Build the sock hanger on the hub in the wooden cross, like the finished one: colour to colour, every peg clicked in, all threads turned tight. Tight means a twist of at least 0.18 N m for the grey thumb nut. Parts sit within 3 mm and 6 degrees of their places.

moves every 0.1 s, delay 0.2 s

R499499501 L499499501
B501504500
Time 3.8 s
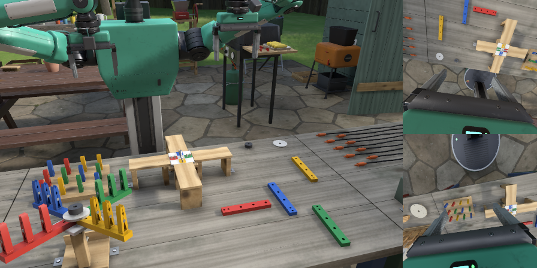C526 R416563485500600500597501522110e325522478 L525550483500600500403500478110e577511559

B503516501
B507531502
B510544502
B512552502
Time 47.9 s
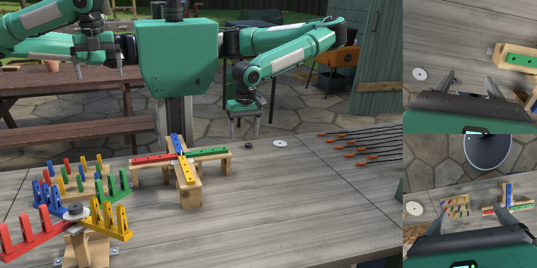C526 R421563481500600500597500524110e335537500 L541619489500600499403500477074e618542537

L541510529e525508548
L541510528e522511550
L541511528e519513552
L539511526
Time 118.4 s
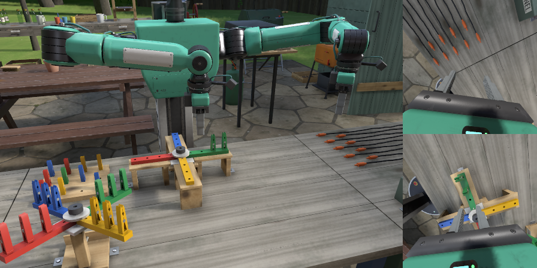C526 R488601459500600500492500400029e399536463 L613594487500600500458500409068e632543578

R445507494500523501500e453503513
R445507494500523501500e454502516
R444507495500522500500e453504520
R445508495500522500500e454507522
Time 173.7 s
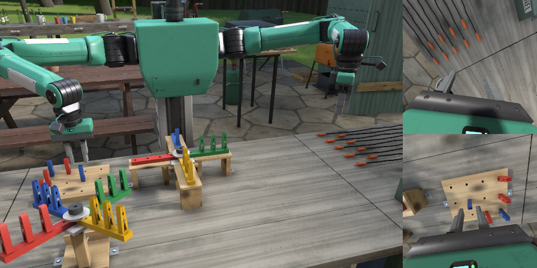C526 R406621448499600500403499477029e332548501 L613594487500600500458500409068e632543578

R500516502
R499510502
R499505501
hold
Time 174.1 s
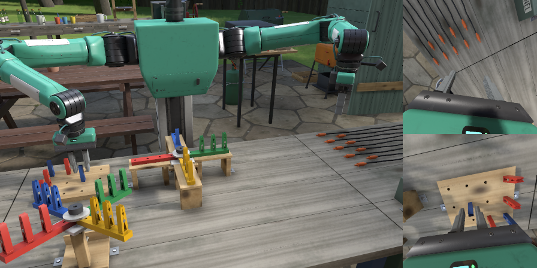C526 R406628448499600500403499477024e333550500 L613594487500600500458500409068e632543578

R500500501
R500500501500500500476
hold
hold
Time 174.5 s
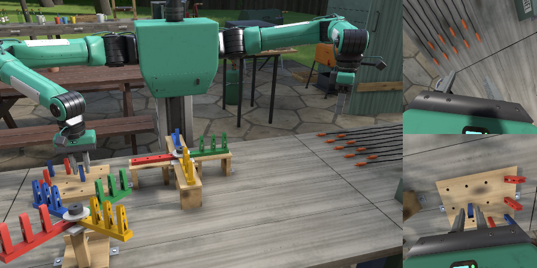C526 R406628448499600500403499477011e333550500 L613594487500600500458500409068e632543578

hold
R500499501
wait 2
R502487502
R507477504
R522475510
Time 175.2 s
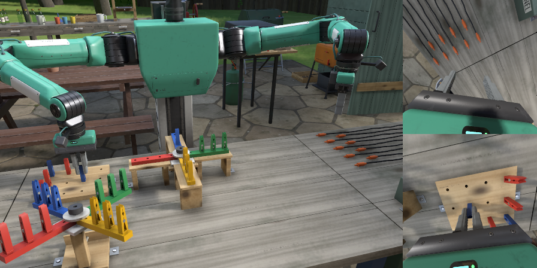C526 R406627448499600500403499477011e333550500 L613594486500600500458500409068e632543578

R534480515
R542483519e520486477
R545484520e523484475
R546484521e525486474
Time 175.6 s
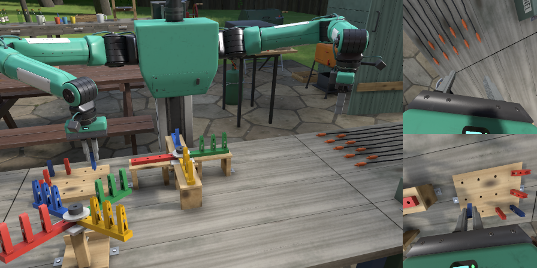C526 R422617455499600499403499477011e338545494 L613594487500600500458500409068e632543578

R545484521e530486473
R545484521e533485473
R546484521500500499500e535485474
R546485522e538485475
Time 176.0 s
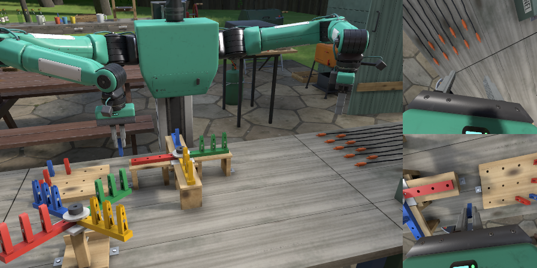C526 R439611463499600499403499477011e351539483 L613594487500600500458500409068e632543578

R545485521e542486476
R545484521e543486478
R545484520e544485481
R542486519e543487484
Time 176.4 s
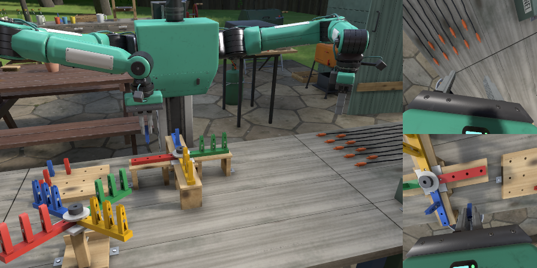C526 R462604474499600499403499477011e369532473 L613594487500600500458500409068e632543578

R536489517e539491487
R525497513e528496491
R514504508e517500494
R505504503
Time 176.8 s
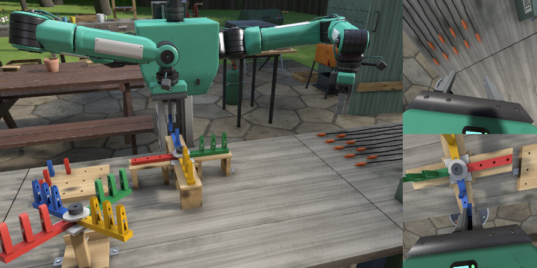C526 R475600480499600499403499477011e385527468 L613594487500600500458500409068e632543578

R500501501
hold
hold
hold
hold
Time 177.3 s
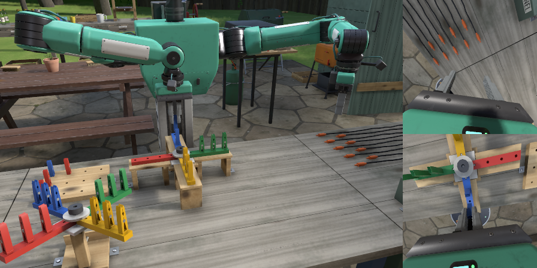C526 R477602481499600499403499477011e387527467 L613594487500600500458500409068e632543578

hold
R498499500
hold
R498499501
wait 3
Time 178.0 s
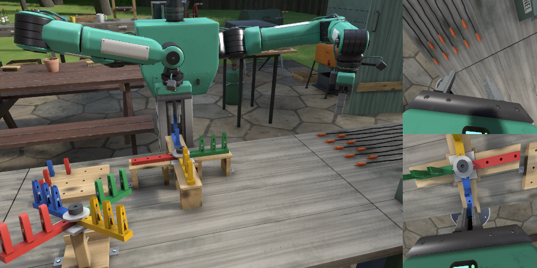C526 R476602481499600499403499477011e387527468 L613594487500600500458500409068e632543578

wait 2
R499509501501501500500
R500517501
R500515501
R500509501
R499505501
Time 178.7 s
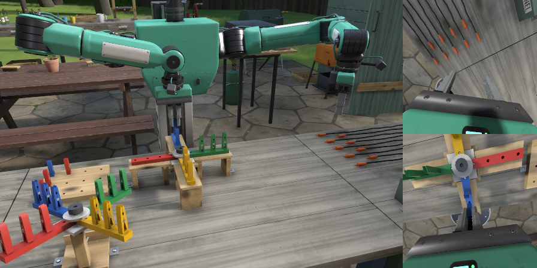C526 R477606481499600500402499478011e388530466 L613594487500600500458500409068e632543578

R498504501
R498510501
R498516500
R499515500
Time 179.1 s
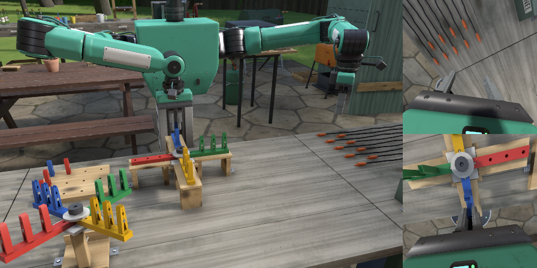C526 R477609481499600500402499478011e388531466 L613594487500600500458500409068e632543578

hold
R499507500
R499503501
hold
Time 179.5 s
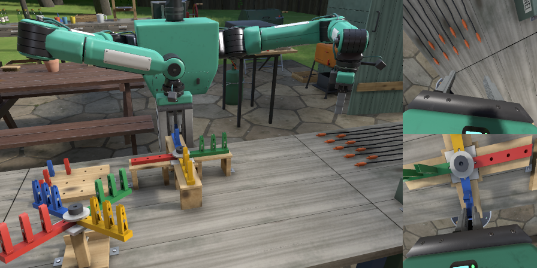C526 R477610481499600500402499478011e389532466 L613594487500600500458500409068e632543577

hold
hold
hold
R499502501500500500515
